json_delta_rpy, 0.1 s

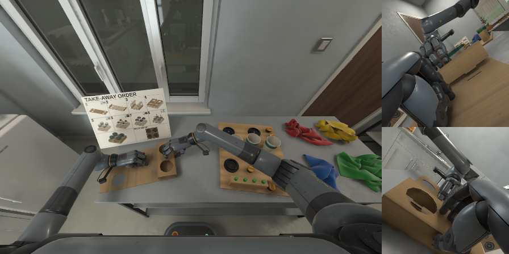R 457 101 51, -10 46 -88, -19 86 47, 35, tips 17 21 123, 26 72 125, 6 71 125, -14 68 121. L 431 243 13, 14 -63 -76, -18 74 -65, 0, tips 23 -44 81, 23 -47 124, 6 -44 75, -13 -40 67. Base. Head 0 49. Camera 125 -3 654, 66 0 -75, 0 -100 0

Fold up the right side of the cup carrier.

{"right": {"position": {"x": -0.6, "y": -0.4, "z": 0.4}, "grip": 0.35}}
